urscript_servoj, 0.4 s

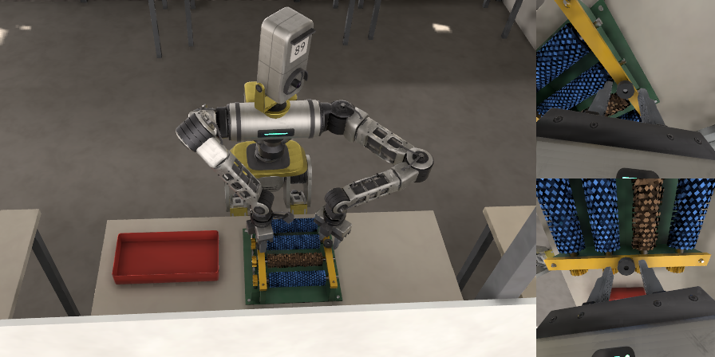R joints 131 7 -142 114 -54 40 151, 364 -66 931, 0 0 -100, 99 15 0, 44. L joints 87 46 -93 119 86 -87 -155, 373 155 928, 0 0 -100, 74 67 0, 44. Torso joints 416. Base. Camera 1327 -186 2346, -65 9 -75, 10 99 3
servoj([2.2872, 0.1152, -2.4786, 1.9926, -0.9494, 0.6938, 2.6418]) # right
rq_move(152) # right
servoj([1.5179, 0.8077, -1.6265, 2.0762, 1.4963, -1.5097, -2.7000]) # left
rq_move(152) # left
set_torso([0.416])
set_base([0.000, 0.000, 0.0000])

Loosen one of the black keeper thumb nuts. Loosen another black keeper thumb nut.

servoj([2.2530, 0.0903, -2.5019, 1.9873, -0.9818, 0.6530, 2.6422]) # right
servoj([1.4879, 0.8059, -1.6434, 2.0699, 1.4586, -1.4840, -2.6984]) # left
set_base([0.000, 0.000, 0.0001])
